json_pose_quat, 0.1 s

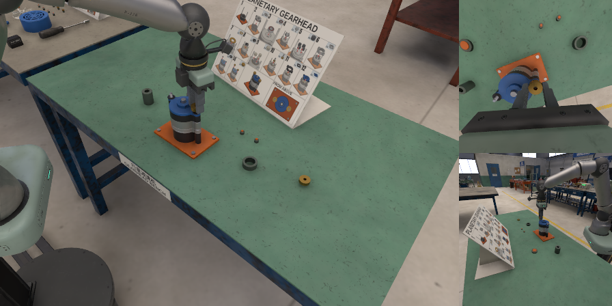R 574 94 966, 0 0 -100, 35 -94 0, 29. Base. Camera 477 -624 1509, 18 68 -71, 97 -23 3
{"arm": {"position": [0.574, 0.094, 0.966], "rotation": [0.001, -0.984, -0.176, 0.000], "gripper": 0.029}, "base": [0.000, 0.000, 0.000]}

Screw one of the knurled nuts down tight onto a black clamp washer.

{"arm": {"position": [0.574, 0.094, 0.965], "rotation": [0.001, -0.995, -0.098, 0.000], "gripper": 0.015}}
